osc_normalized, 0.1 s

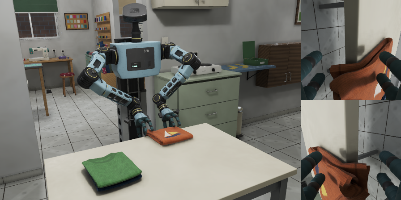R 487 -139 1, 82 0 -57, -57 0 -82, 80, tips 19 -48 131, 19 48 131, -19 48 131, -19 -48 131. L 486 29 -2, 82 -1 -58, 58 0 82, 80, tips 18 48 131, 19 -48 131, -19 -48 131, -19 48 131. Base. Camera 1625 -630 548, -88 40 -27, 42 91 -4

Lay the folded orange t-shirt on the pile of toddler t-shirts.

[0.030, 0.000, -0.003, 0.000, 0.000, 0.000, -0.43, 0.000, 0.000, 0.000, 0.000, 0.000, 0.000, 0.000, 0.000, 0.000, 0.000, 0.000, 0.000, 0.034, 0.001, 0.002, 0.000, 0.000, 0.000, -0.43, 0.000, 0.000, 0.000, 0.000, 0.000, 0.000, 0.000, 0.000, 0.000, 0.000, 0.000, 0.000, 0.000, 0.000, 0.000]
